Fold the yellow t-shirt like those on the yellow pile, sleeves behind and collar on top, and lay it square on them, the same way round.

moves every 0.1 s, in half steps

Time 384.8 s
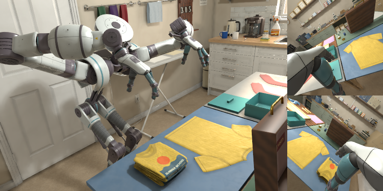C524 R493592472500600500582500442119t521486652i530630654m506630655e356538482 L572596583500600500418500558119t522514652i530370654m506370654e579582703

hold
R509504507500496500500t500503501i500497501m500496500 L507504491500504500500t500497501i500503501m500504500
R524510521500492500500t500507501i500493501m500493500 L519508476500510500500t500493501i500507501m500507500
R538516533500488500500t500510501i500490501m500490500 L530516465500516500500t500490501i500510501m500510500
R546520542500486500500t500511500i500489500m500489500 L536518457500518500500t500489500i500511500m500511500
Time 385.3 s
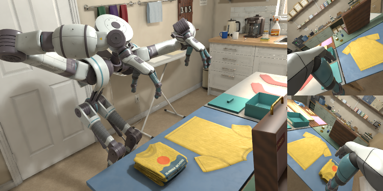C524 R499594477500600500585500447106t521495653i530620655m506622654e360535482 L576598578500600501423499564106t522505653i530380655m506378654e580583701

R549522544500484500500t500510500i500490500m500489500 L539520454500518500500t500490500i500510500m500511500
R551522548500484500500t500510500i500490500m500489500 L540520450500520500500t500490500i500510500m500511500
R553524549501484498500t500511500i500490500m500489500 L541522445498522499500t500489500i500510500m500511500e511514473
R557526553501482498500t500511500i500490500m500489500 L542524444498522499500t500489500i500511500m500511500e511514473
R559530554501480498500t500512500i500489500m500489500 L545526444498522499500t500488500i500511500m500511500e512518469
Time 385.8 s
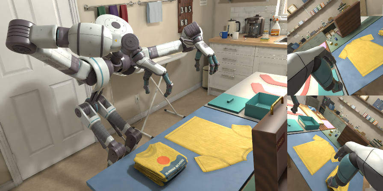C524 R512600489500600499592500461073t521511653i530604655m506605654e374527481 L586603564500600501436499577073t522489653i530396655m506396654e583587693

R561530556501480498500t500511500i500489500m500489500 L546528442498524499500t500489500i500511500m500511500e512516466
R561534556501480498500t500510500i500489500m500489500 L547532440498526499500t500490500i500511500m500511500
R563532555501480498500t500509500i500495500m500495500 L548528439497526500500t500491500i500505500m500505500
R562534557501480498500t500502500i500495500m500495500 L547532440497526500500t500498500i500505500m500505500
R562536557501478498500t500502500e580506482 L547534440498526499500t500498500
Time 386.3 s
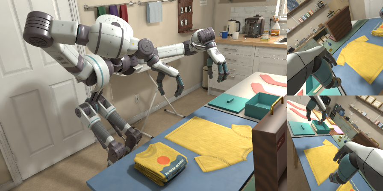C524 R528609504499600499598500478049t521523653i530592655m506593655e394521481 L598611549499600501456499590049t522477653i530408655m506407654e586592682

R562538557501478498500i500497500m500499500e580526469 L546534442498528499500i500503500m500501500
R560540553501478498500t501510498i500492498m500497499e578542462 L546536442498528499500t500490498i500507498m500503499
R559540552501478498500t500502500i500500499m500499500e577542467 L543538442500528500500t500498500i500500499m500501500
R556540552501476498500i500502500e574550467 L542538447498528499500i500498500
R554540551502476497500e574550472 L540536450498528499500
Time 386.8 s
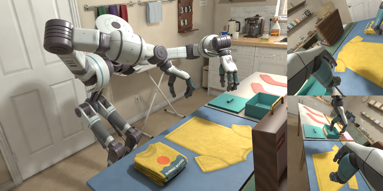C524 R543619518499600499600501498044t522526653i530590654m506590654e415529474 L609620534500600501480499598044t522474653i530410654m506410654e588597668

R551542548504476498500e572560470 L537540453498528499500m500499500
R551540545501476498500e568556475 L537538453498530499500
R547542540501478498500e567566474 L535540456500530500500
R546542539501478498500e562560480 L532542459500528500500
R541544535501478498500e558556485 L530540462498528499500
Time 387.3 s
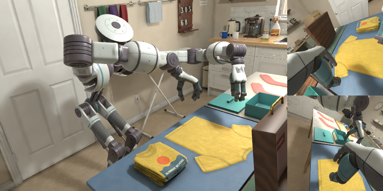C524 R556630529500600500598501519045t522525653i530591655m506591654e433543468 L618630523499600500506500600045t522475653i530409655m506409654e589603653

R535544536501476498500e554564484 L526542467498528499500
R535542533501476498500e550562486 L524538470500528500500
R530542529501478498500e548550494 L521540471501528498500
R529540525501478498500 L520538472501528498500
R524540524501478498500 L517540478501526498500
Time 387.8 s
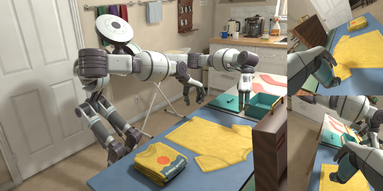C524 R564640537500600500592500538045t522525653i530591655m506591654e446556466 L624640515500600500531500595045t522475653i530409655m506409654e587608638

R521540522500480500500 L515536481500526500500
R519538518500480500500 L512538484500526500500
R518536516500480500500 L511536486500526500500
R514536514501480498500 L509534489501524498500
R511534511501482498500 L507532491501524498500
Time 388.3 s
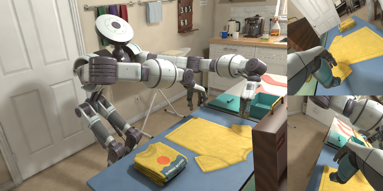C524 R569650541500600500584500554045t522525653i530591655m506591654e455565466 L627650512500600500551500586045t522475653i530409655m506409654e583610624

R508532509500482500500e516550492 L506530492501522498500
R508530509500484500500e515558491 L503530492500522500500
R507530508500484500500 L504528495500520500500
R505528507500484500500 L502528497501518498500
R505522504500486500500 L501520498501518498500
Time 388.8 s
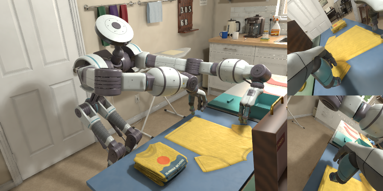C524 R570657543500600500575500566045t522525653i530591655m506591654e459576465 L628657510500600499566500575045t522475653i530409655m506409654e579611613

R502520504500486500500e506562492 L500520500503518500500
R502514501501490498500 L500514500502512501500
hold
hold
hold
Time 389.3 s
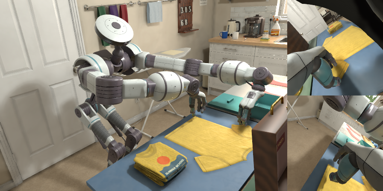C524 R571660543500600500571500570045t522525653i530591655m506591654e459585464 L628660510499600500571500570045t522475653i530409655m506409654e577610607

hold
R500502500
R501508498e504512501 L500508497
R503514500e501520498 L498514499
R504520498e501526498 L498520499
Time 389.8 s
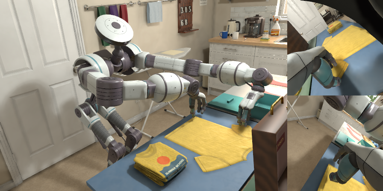C524 R571661543500600500571500570045t522525653i530591655m506591654e460587464 L628661510500600500571500570045t522475653i530409655m506409654e577611607

R505520497e501528498 L498520499
R504522498e501532498 L498522499
R504518498e501526498 L498520499
R504508498500500500500e504518501
Re504506501 L499504502
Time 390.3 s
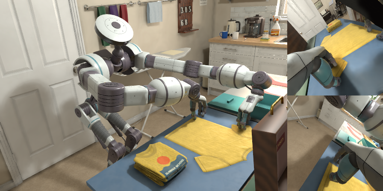C524 R572666543500600500571500570045t522525653i530591655m506591654e460593463 L628666510499600500571500570045t522475653i530409655m506409654e576613607

hold
hold
hold
R500504500 L500504500
R500506500 L500508500
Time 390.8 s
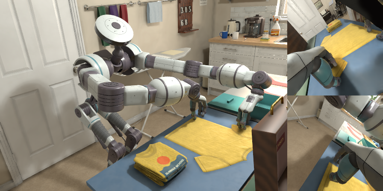C524 R572666543500600500571500570045t522525653i530591655m506591654e460593463 L628666510500600500571500570045t522475653i530409655m506409654e577614607

R500508500 L500508500
R500508500 L500506500
R500508500 L500506500
R500508500 L500508500
R500508500 L500508500
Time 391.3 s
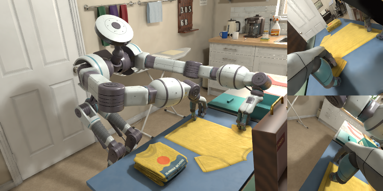C524 R572667543500600500571500570045t521525653i530591655m506591654e461594463 L628667510499600500571500570045t522475653i530409654m506409654e576614607

L500508500
hold
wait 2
Rt500499500 L501508498
hold
L500508500501502498500i501499501m499500501
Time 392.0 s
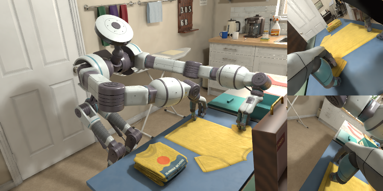C524 R572667543500600500571500570045t521525653i530591655m506591654e461594464 L628667510499600500571501570045t522475653i530410654m506409654e576615607

hold
Rt501499501
Re498518499 L503510500
Rt501502500i500497500m500497500 L501510498t500497500i500504500m500503500
R498508496t500505500i500495500m500495500 L500510497t500495500i500506500m500505500
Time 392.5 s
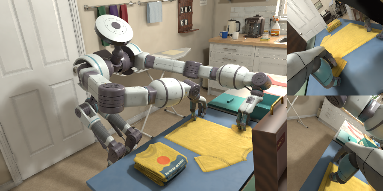C524 R572667543500600500571500570044t521526653i530591655m506590654e461595463 L627667510499600499572501570044t522474653i530410655m505410655e576615607

R497508495t500505500m500495500 L498508496i500506500m501505500
R497508495i500495500m500495500 L498508496t500496500i500506500m500505500
R497508495t500504500i500495500m500495500 L498510496t500496500i500507500m500505500
R497506495t500504500i500495500m500495500 L498510496i500507500m500505500
R497506495t500504500i500495500m500495500 L498510496t499496500i500507500m500505500
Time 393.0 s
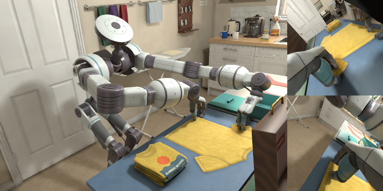C524 R571667542500600500571500570030t521532653i530582655m506582655e459595463 L626667509499600499572501570029t522468653i530419655m506418655e576615606

R497508495t500504500i500495500m500495500 L498510496t499496500i500507499m500505500
R497508495t501504500i500495500m500495500 L500510497t500496500i500507499m500505500
R497508495t500504500i500495500m500495500 L500510497t500495500i500507500m500505500
R497506495t500504500i500495500m500495500 L498508496t500495500i500505500m500505500
R497508495t500504500i500495500m500495500 L498510496t500495500i500505500m500505500
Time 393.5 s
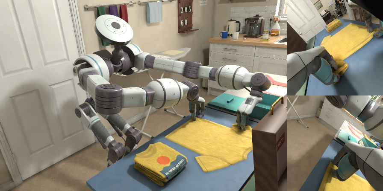C524 R570667541500600500571500570017t521537653i530575655m506574655e458595462 L625667508500600500572501570014t521462653i530428655m506426655e576615606

R497508495t500504500i500495500m500495500 L498510496t500495500i500507500m500505500
R497508495t500504500i500495500m500495500 L498510496t500495500i500506500m500505500
R497506495t500504500i500494500m500495500 L498510496t500495500i500507500m500505500
R497508495t500504501i500494500m500494500 L498510496t500495500i500507499m500505500
R497508495t500504501i500494500m500494500 Lt500495500m500505500
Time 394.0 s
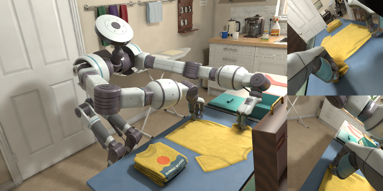C524 R569667540500600500571500570003t521543653i530567655m506567655e456595462 L624667507500600500572500570001t522456654i530436655m506433655e576615606

Rt500504500i500494499m500494499 L500510497t500493500m500505500
Rt500506500i500494499m500495499 Lt500496499m500501500
R501508498t500507499 Lt501486495i499510496m500504498
Rt501511497i500492497m500496498 Lt502474490i499517493m501508496
Rt502523492i499483494m501491496 Lt504465486i498523490m501510495
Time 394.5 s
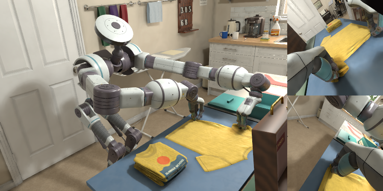C524 R569667539500600500571500570000t521546654i530564655m506563655e456595461 L624667507500600500572500570000t521454654i530436655m506439653e576615606

Rt504533486i498476490m501488494 Lt504467487
hold
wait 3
R500506500
hold
hold
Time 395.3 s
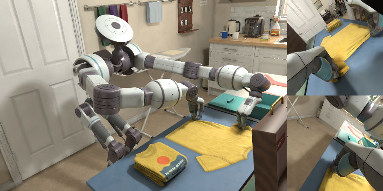C524 R569667539500600500571500570000t520548654i531559654m506559654e456595461 L624667506500600500572500570000t520453654i531438655m506439653e576615606

R500504497 L498498499501500498500
R500500497504500498500 L498484496504498495500
R497496498507500495500 L495470493505498494500
R494492495508502493500 L490462490506500492500
R494490495506502492500 L487462487506500492500
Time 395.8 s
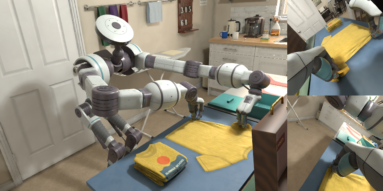C524 R568666539503600503571496570000t519551653i531559654m506557653e453596460 L623663506504600503571495570000t520453654i531438655m506439653e576613607

R494490495506500492500t506528488 L484466485508500493500
R493492492508500493500 L484468482507500495500
R493492492508500493500e478500493 L479470478507500495500
R492492491508500493500e479492494 L476472476508500493500
R492490491506500492500e479488494 L473474476506500492500
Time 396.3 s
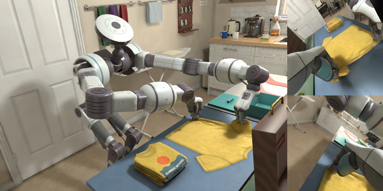C524 R567663537509599509571487569000t519551653i531559654m506557653e447597458 L619654501509599510570486570000t520453654i531438655m506439653e575607603

R490494490507500495500e478500493 L471476472505500494500
R490494490507500495500 L471480469505500494500
R490496490508500493500 L468484467508500493500
R489496489506500492500e473504492 L466488468508500493500
R487496490506500492500t502499501i499505501m500507502e475496493 L465488467507500495500
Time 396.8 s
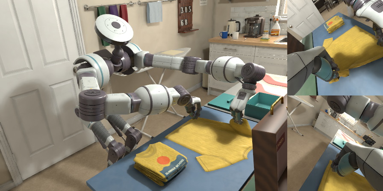C524 R564662535515598515570479568000t519551653i531559654m506557653e441598456 L611649494516598515569478569000t520453654i531438655m506439653e572603597

R489496489505500494500t502498501e475496493 L466490468505500494500
R493498492505500497500t501498500i500505500e479502494 L474494475504500495500
Rt501503499i500499499m500502500e490504497
Rt501503498i500499499 L500502497
R500502500t502508497i500495498m500498498
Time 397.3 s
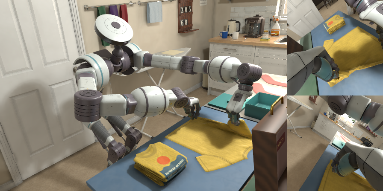C524 R563661534518597518569474568000t520550653i531564654m506564654e437598455 L606648489518597518568474568000t520453654i531438655m506439653e569602593

Rt501502499i500498499m500499499
hold
hold
hold
hold
R505498504499500502500t501500500i500500501m500501500
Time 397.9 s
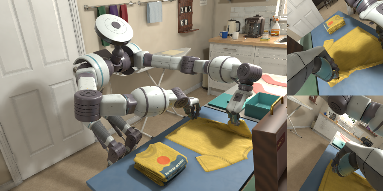C524 R563661534518597518569475568000t520551652i531564654m506563654e437598455 L606648489518597518569474568000t520453654i531438655m506439653e569602593

R511496506498500503500t501491501i501510502m500509501
R515496507493500505500t501479501i500519502m499525503
R515496507493500505500t501473501i500527500m500528501
R517494508495500506500i498519499
R518494506494500508500i499512499
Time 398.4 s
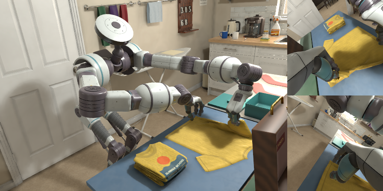C524 R566660535514598514570480568044t521526654i531589655m505591655e443594457 L606648489518597518569474568000t520453654i531438655m506439653e569602593

R519496508492500507500i499505499
R521496509492500507500
R522496507491500508500
R521498506491500508500
R519500505491500508500
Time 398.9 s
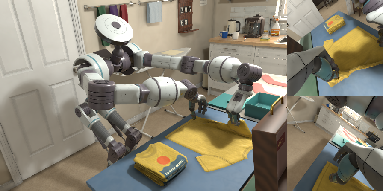C524 R571660536507599507571490570051t521522653i530594655m506593655e452588460 L606648489518597518569474568000t520453654i531438655m506439653e569602593

R519502505492500507500
R518504504492500507500
R515508504492500507500e530504514
R513508506495500506500e521536506
R510512503496500505500e516564502
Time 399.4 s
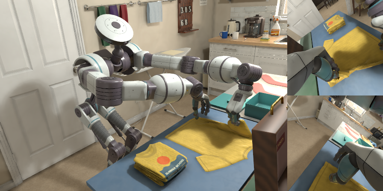C524 R575661537501600501571499570051t521522653i530594655m506593655e460588463 L606648489518597518569474568000t520453654i531438655m506439653e569602593

R508514499e504566498
R507514498e503558500
R504514498e500544500
R502516501e502536501
R502516501e502528501
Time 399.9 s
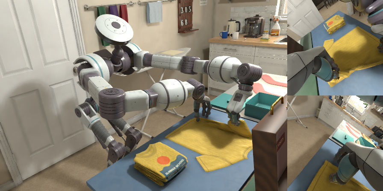C524 R576664537500600500572500570051t521522653i530594655m506593655e460602463 L606648489518597518569474568000t520453654i531438655m506439653e569602593

R499516502e502520501
Re500510500
hold
R500500500
hold
hold
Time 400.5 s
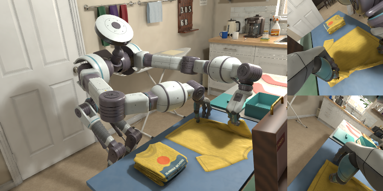C524 R576666537500600500572500570051t521522653i530594655m506593655e460605463 L606648489518597518569474568000t520453654i531438655m506439653e569602593

R500504500
R500506500
R500508500
R500508500
hold
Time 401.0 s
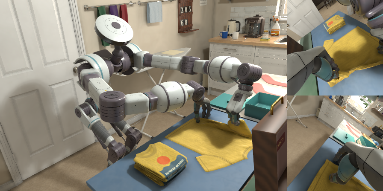C524 R576667537500600500572500570051t521522653i530594655m506593655e461605463 L606648489518597518569474568000t520453654i531438655m506439653e569602593

R500508500
hold
hold
Rt501501500
R500506500
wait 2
R498506499500500500500t500504500i500497500m500496500
R497506498t500505500i500495500m500494500
R495506496499500502500t500505500
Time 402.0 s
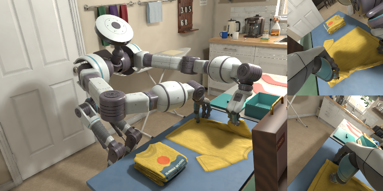C524 R576667537499600499572501570047t521524653i530591655m506590655e461604464 L606648489518597518569474568000t520453654i531438655m506439653e569602593

R497506495499500502500t500505500i500495500m500494500
R498506496499500502500t500504500i500495500m500494500
Rt500504500m500494500
Rt500504500i500495500m500494500
Rt500505500i500494500m500494500
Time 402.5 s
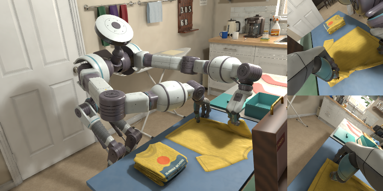C524 R576667536498600499572502570035t521529653i530587655m506582655e461604463 L606648489518597518569474568000t520453654i531438655m506439653e569602593

Rt500505500m500494500
Rt500505500i500494500m500494500e496540502
Rt500505500i500493500m500494500
Rt500505500i500494500m500494500
Rt500506500i500493500m500494500
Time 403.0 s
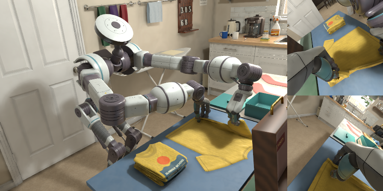C524 R576667536498600499572502570021t521535654i530580655m506572655e460609464 L606648489518597518569474568000t520453654i531438655m506439653e569602593

Rt500506499i500492499m500494499
Rt500506499i500492499m500494499
Rt500506500i500493500m500494500
Ri500494500m500495500
Rt500505500i500494500m500495500
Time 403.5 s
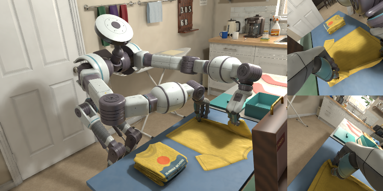C524 R576667536498600498572502570005t521542654i530571655m506564655e460608464 L606648489518597518569474568000t520453654i531438655m506439653e569602593

Rt500507499i500492499
Rt500502499i500493499
Ri500494499
Rt501512497i500494498m501495498
Rt503523493i499488495m501492496
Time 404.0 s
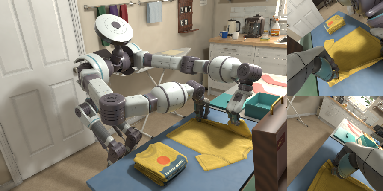C524 R576667536498600498572503570000t521542653i530563655m506561655e460608464 L606648489518597518569474568000t520453654i531438655m506439653e569602593

Rt504533487i499482491m501489494
hold
Rm501490494
hold
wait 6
R498500499507500495500e489500494 L497496498501502498500
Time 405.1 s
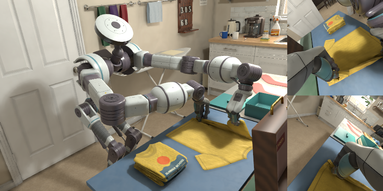C524 R575667536498600498571503570000t520545653i527564655m505560654e460608464 L606648489518597518569474568000t520453654i531438655m506439653e569602593

R497494498510498490500e476500489 L492492494502502497500
R494490495511498489500e470498486 L489494489
R493486492509500489500e470494486 L487496487502500497500
R492488491510500490500e470492486 L486502486502500497500
R492488491510500490500t505530488e470492486 L484502485502500497500
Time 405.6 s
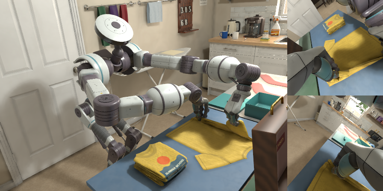C524 R575665535507600506571491570000t520545653i527565655m505561655e454607461 L603647487521596520569471567000t520453654i531438655m506439653e568601590

R490490490509500492500e472492488 L482504484502500497500
R489490489509500492500e467496487 L479506481505500497500
R487492484509500492500e464500487 L479506478505500497500
R486494486509500492500e466500488 L477508477504500495500
R486496486509500492500e466500488 L477510477505500494500
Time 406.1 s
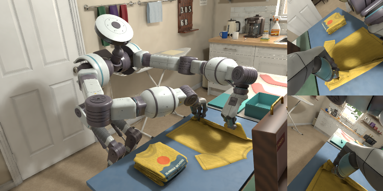C524 R572662532514598514569480569000t520545653i527565655m505561655e446606458 L598649482524594523567467566000t520453654i531438655m506439653e564600585

R486498489509500492500e467502490 L476514479505500494500
R486498486509500492500e463506489 L476516479505500494500
R486498486509500492500e466508491 L477520477505500494500e481490475
R486502486509500492500e468510492 L477522477505500494500e480486474
R487504487510500490500e468512492 L481522479505500494500e479490475
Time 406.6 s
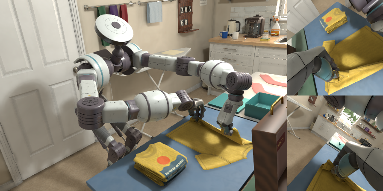C524 R569662530521595521568470567000t520545653i527565655m505561655e437607455 L593653476529592528565460564000t520453654i531438655m506439653e559598579

R487504487509500492500e469514494 L481526482507500495500
R487504487509500492500e471516495 L486526486507500495500
R489506489509500492500e472518496 L486528486505500494500
R490510490509500492500e472520496 L490528490504500495500
R492510494509500492500e478524498 L491526493504500495500
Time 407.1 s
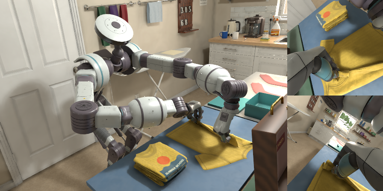C524 R566663527529591529565459564000t520545653i527565655m505561655e430611454 L589660473533589532563454562000t520453654i531438655m506439653e553600573

R493510492509500492500e478524498 L495526496504500495500
R495510493509500492500e480522499 L497522498504500495500
R497510495509500492500e484520500 L497520498504500495500
Re487516500
R498504499502500497500
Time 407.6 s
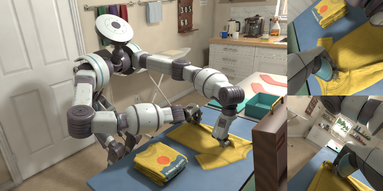C524 R565665526535587535562451561000t520545653i527565655m505561655e426616454 L588665472536586535562450561000t520453654i531438655m506439653e551602571

L502500501
hold
hold
hold
hold
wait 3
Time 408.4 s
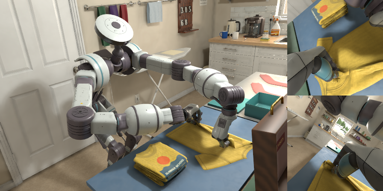C524 R565665526535587535561450561000t520545653i527565655m505561655e425617454 L588665472536586535561450561000t520453654i531438655m506439653e551602571

R500498500496500505500t504527489i502483492m502493495e505472497 L502498501498500503500t504472489i497518492m501505497
R497496498492502507500t503510496i502500498m501507499e511452496 L505498504494500508500t503490495i498501499m500492500
R497496498491502508500t501488500i503517500m501519501e509444495 L508496506493500509500t501513499i498480501m500480501
R495498496491500508500t501477501i502523501m500523500 L507498508493500509500t501523500i497473500m500473502
R495498496493500509500t501474501i501521500m500518499e516456500 L505498507491500508500t502528501i498475499m500481500
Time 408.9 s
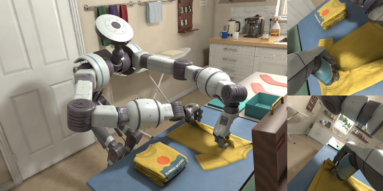C524 R564664525530591530564458564028t521533653i530583655m506581655e428608453 L589664473531590530564457563028t521466653i530418655m506417655e554603574

R497496495493500509500t500486501i500514500m500515500 L506498505491500508500t500516501i499484499m500487500
R497500498491500508500t500491500i500506499m500508500 L506498505491500508500t500505500i500494500
R495500496491500508500t500494500i500502500 L506500505493500509500
R495500496491500508500 L506500505493502509500
R495498496493500509500t500495500 L508498506491500508500t500499500
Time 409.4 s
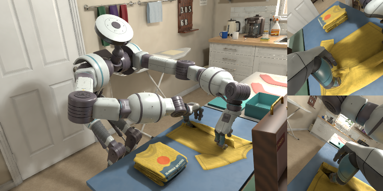C524 R562664524523595523567467566048t522523653i530591654m506591654e431598453 L590664474524594523568467566047t522476653i530408655m506409654e559605579

R495498496491500508500t500497501 L507498508491500508500
R497496498491500508500t500499501 L507498508491500508500
R497496498491500508500t500502501 L505498507493500509500
R495498496491500511500t500503500 L506498505493500509500
R497498495491500508500t500503500 L503500505491500508500
